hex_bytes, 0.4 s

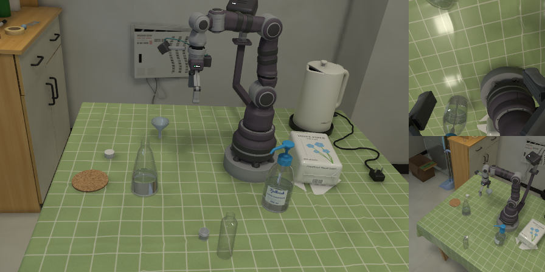R 6 415 921, -1 100 -1, -14 1 99, 92. Camera 680, 4 50 86, 100 -9 0

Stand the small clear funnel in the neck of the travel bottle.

9A9B779CE7FF8917C1000
